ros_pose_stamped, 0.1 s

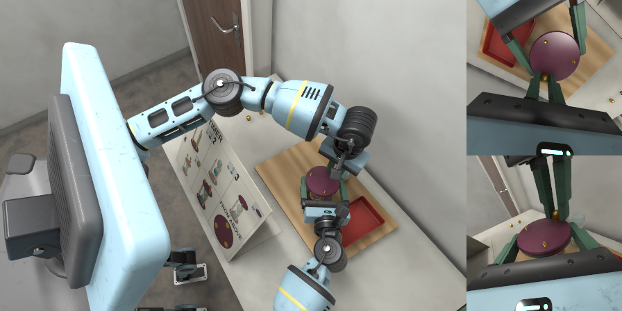R 613 188 133, 16 98 -14, 99 -17 -1, 95. L 646 202 165, -1 -1 -100, -68 73 0, 16. Base. Camera 402 -124 886, -4 50 -86, 99 -9 -10
right_pose: {position: {x: 0.6128, y: 0.1878, z: 0.1334}, orientation: {x: -0.579, y: -0.485, z: -0.498, w: 0.426}}
right_gripper: {position: 0.0945}
left_pose: {position: {x: 0.6461, y: 0.2022, z: 0.1653}, orientation: {x: 0.367, y: -0.930, z: 0.001, w: 0.007}}
left_gripper: {position: 0.0165}
base: {forward: 0.0000, left: 0.0000, turn_left: 0.000}

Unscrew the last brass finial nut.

right_pose: {position: {x: 0.6124, y: 0.1878, z: 0.1334}, orientation: {x: -0.579, y: -0.486, z: -0.498, w: 0.425}}
right_gripper: {position: 0.0840}
left_pose: {position: {x: 0.6461, y: 0.2022, z: 0.1653}, orientation: {x: 0.592, y: -0.806, z: -0.002, w: 0.007}}
left_gripper: {position: 0.0101}
